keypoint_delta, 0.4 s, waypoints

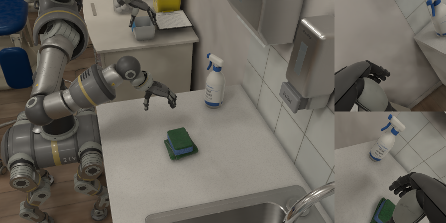R -23 769 942, 0 100 0, 94 0 33, 72, tips 13 -3 104, 18 81 105, 3 82 105, -10 82 102, -23 83 88. L -98 689 1376, 0 100 0, -97 0 -24, 81, tips 13 10 103, 18 -89 104, 3 -89 105, -11 -90 102, -24 -88 86. Camera 917, 0 65 76, 100 -1 0

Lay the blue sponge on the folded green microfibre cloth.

done
